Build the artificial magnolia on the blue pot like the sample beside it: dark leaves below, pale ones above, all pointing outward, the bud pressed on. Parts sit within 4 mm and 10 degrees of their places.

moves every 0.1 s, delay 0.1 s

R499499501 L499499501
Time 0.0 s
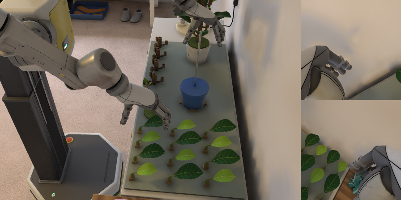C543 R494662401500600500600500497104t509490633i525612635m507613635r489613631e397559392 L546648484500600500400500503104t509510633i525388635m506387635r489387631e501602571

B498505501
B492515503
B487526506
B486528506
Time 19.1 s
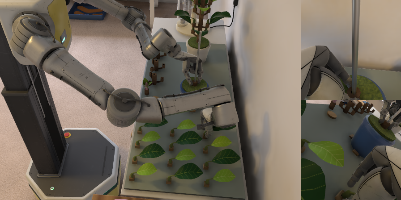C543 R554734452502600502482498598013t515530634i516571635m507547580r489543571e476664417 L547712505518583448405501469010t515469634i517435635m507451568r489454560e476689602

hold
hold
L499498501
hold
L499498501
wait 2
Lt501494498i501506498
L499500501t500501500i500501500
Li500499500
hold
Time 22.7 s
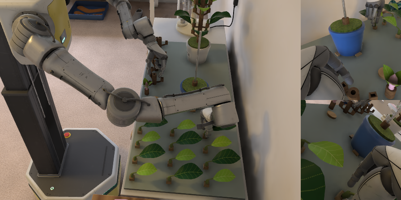C543 R554733452502600502482498598013t515530634i516571635m507547580r489543571e476664418 L503727539480589458410500543021t514475634i517424636m507453580r489457571e450678651

L499504501t501495500i500506500
L499501500t501495500i500506500
Lt501495500i501507500
Lt501495500i501507500
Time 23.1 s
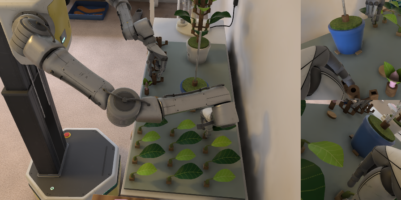C543 R554733452502600502482498598013t515530634i516571635m507547580r489543571e476664418 L503729539480589459410500543009t516468635i517432636m507453580r489457571e450679651

Lt501495500
Lt500496498i500505498
Lt501491497i501509496m500500498r500499498
Lt501488496i502513495m500500496r500500497
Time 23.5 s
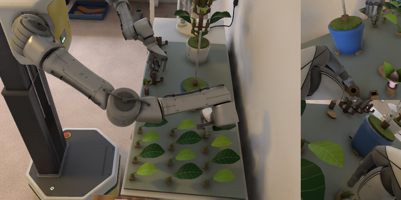C543 R554733452502600502482498598013t515530634i516571635m507547580r489543571e476664418 L503729539480589459410500543007t516467634i517434636m507453580r489457571e450679651

Lt501488497i502511497r500500497
Lt501488497m500500497r500500497
Lt501488497m500500497r500500497
Lt501488497i501511496m500500497r500500497
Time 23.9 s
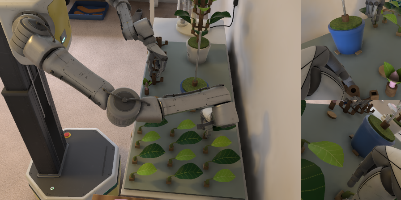C543 R554733452502600502482498598013t515530634i516571635m507547580r489543571e476664418 L503729539480589459410500543007t516466634i517435636m507453575r489456567e450679651

Lt501489497m500500497r500499497
L499498500t501489497m500500497r500499497
L499491500t501488497m500500497r500499497
L500480500t501488497m500500497
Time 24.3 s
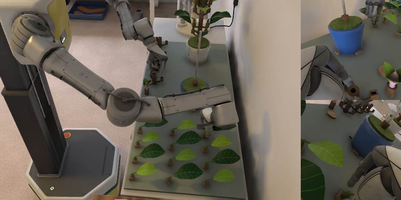C543 R554733452502600502482498598013t515530634i516571635m507547580r489543571e476664418 L503728539480589459410500543007t516466634i517435635m507452571r489455562e451678651

L502463498t501488497m500499497r500499498
L505449494t501488497e523468501
L513439488t501488497r500499499
L520435482501498500500t501488497
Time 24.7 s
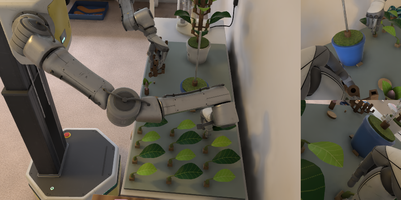C543 R554733452502600502482498598013t515530634i516571635m507547580r489543571e477664418 L506709537480589459410500543007t516466634i517435635m507451568r489454561e459667651

L523434479501496500500t501488497
L524434478501495500500t501488497
L524434478501493500500t501489497e536461477
L525434479501491499500t501489497e534459474
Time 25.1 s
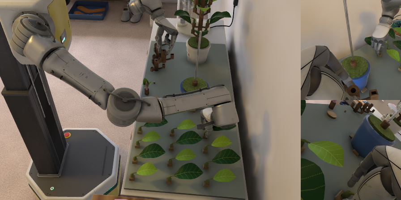C543 R554734452502600502482498598013t515530634i516571635m507547580r489543571e476664418 L516682528483589459407499536007t516466634i517435635m507451568r489454560e474652643

L526435479500489499500t501488497
L526436479500488499500t501488497
L528437478500487500500t501488497
L529438478500486500500t501488497
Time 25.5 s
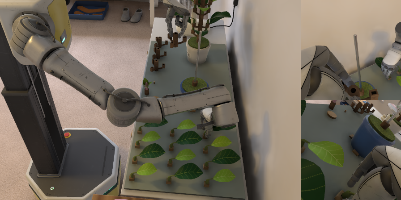C543 R554733452502600502482498598013t515530634i516571635m507547580r489543571e476664417 L528656519490590457402499520007t516466634i517435635m507451568r489454560e486636630

L531440476500485499500t501488497
L532445474499485499500t501488497e519463455
L530455475499487499500t501488497e515469457
L525469479499489499500t501488496e510479466
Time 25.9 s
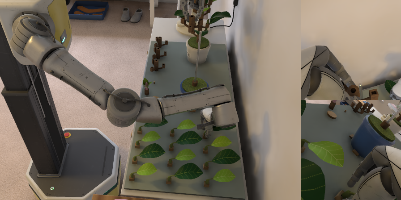C543 R554733452502600502482498598013t515530634i516571635m507547580r489543571e476664417 L540636510498589455400499502007t516466634i517435635m507451568r489454560e492624617

L516490488499492499500t501488496
L508507495t501489497
L503510500499498499500t500489497
Lt500489497
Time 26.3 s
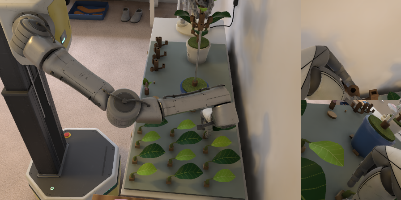C543 R554734452502600502482498598013t515530634i516571635m507547580r489543571e476665417 L547633504503589454400499493007t516466634i517435635m507451568r489454560e495619607

Lt501489497
Lt500489497
Lt500488497
Lt500488497
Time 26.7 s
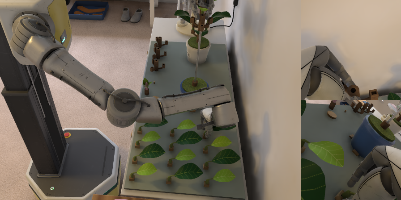C543 R554734452502600502482498598013t515530634i516571635m507547580r489543571e476664417 L547633504503589454400500493007t516466634i517435635m507451568r489454560e495620607

L499500502t500488497
Lt500488497
L498500501t500488497
Lt500488497
Lt500488497
Lt500488497
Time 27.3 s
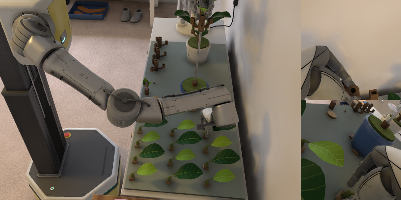C543 R554734452502600502482498598013t515530634i516571635m507547580r489543571e476664417 L547634504503589454400500493007t516466634i517435635m507451568r489454560e495620607

L499500502t500488496
L499501503501501501500t500488496
L499503503t500488496
L499505502t500489497
L499514501t500489497
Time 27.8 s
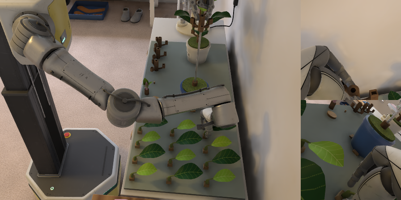C543 R554734452502600502482498598013t515530634i516571635m507547580r489543571e476664417 L547635505502589455400499494007t516466634i517435635m507451568r489454560e495621607

L498526501t500489497
L498539501t500488497
L499549502t500488497e499530505
L499554502t500488497
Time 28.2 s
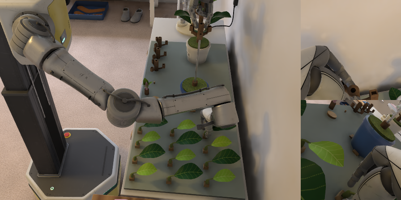C543 R554734452502600502482498598013t515530634i516571635m507547580r489543571e476665417 L547647505502589455400499494007t516466634i517435635m507451568r489454560e495630609

L499556502t500488497
L498556501t500488497i502511497
L498557501t500488497
L498556501t500488497e493535500
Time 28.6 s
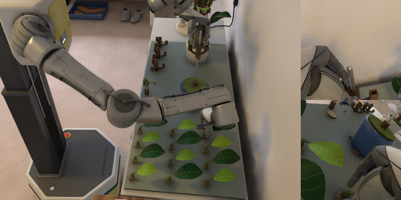C543 R554733452502600502482498598013t515530634i516571635m507547580r489543571e476665417 L547671505502589455400499494007t516466634i517434636m507451568r489454560e493646610

L499556501t500489496e492533499
L499549501t500489496e492530499
L498540501t500489496
L499524501t500489497
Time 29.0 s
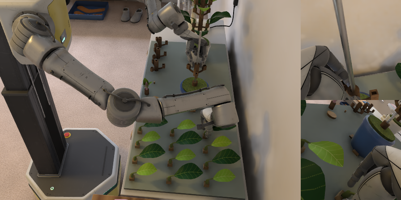C543 R554734452502600502482498598013t515530634i516571635m507547580r489543571e476664417 L547693505502589455400499494007t516466634i517434636m507451568r489454560e490658610

Lt500489497
Lt500489497
Lt500489497
L499499501t500489497
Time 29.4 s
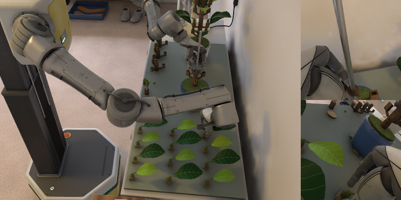C543 R554733452502600502482498598013t515530634i516571635m507547580r489543571e476664417 L547697505502589455400499494007t516466634i517434636m507451568r489454560e489660610

R499500502498499500500t501505500i500497500 Lt500494499i501506499
R500503503495499502500t501506500i500496500 L499500501t500499500i500501500
R501503503494499502500t501506500i500496500 Lt500501500i500499500
Rt501505500i501495500
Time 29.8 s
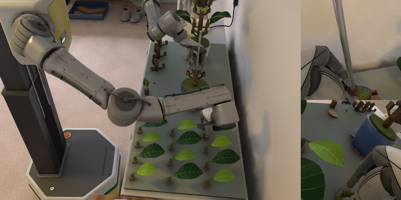C543 R554734452501600499481501598008t516533634i516569635m507547580r489543571e477664419 L547698505502589455400499494008t516467634i517434636m507452568r489454560e489660610

Rt501505500i501495500 Lt500501500i500499500
Rt500500499i500495500 Li500499500
Rt500499499i500495500 Lt499505499i499495499m500500501r500500501
Rt500502499i500499499 Lt498508500i499491500m500500502r500502505
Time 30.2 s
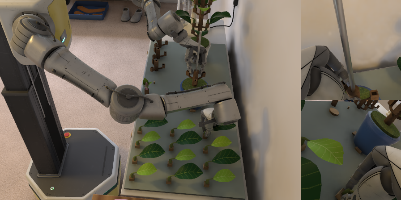C543 R554735452500600496481504598002t516537634i517563636m507547580r489543571e478664420 L547698505502589455400499494011t515468634i517432636m507452568r489454560e489660610

Rt501508498i501496498m500500498r500500499 L498495503t498508500i499491500m499501507r500503507
Rt501513497i501493497m500500496r500500497 L498488507t499504500r500502507
Rt501511498 L496481513500503500500m500500507r500500505
Rt500509498m500500497r500500497 L493477522500509500500m500500502r500500504
